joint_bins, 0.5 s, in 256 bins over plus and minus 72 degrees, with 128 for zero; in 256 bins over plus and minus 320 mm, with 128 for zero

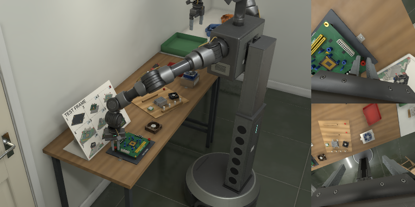R joints 154 11 -121 121 -42 46 -158, 375 -87 490, 0 0 -100, 0 -100 0, 110. L joints 71 71 -120 49 -47 23 34, 350 765 45, 0 1 -100, 71 70 0, 18. Torso joints 855. Base. Camera -739 1876 1400, 49 -67 -56, -80 -59 1

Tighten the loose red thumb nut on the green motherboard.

128 127 129 127 128 128 129 255 124 126 124 116 132 139 124 40 128 128 128 128
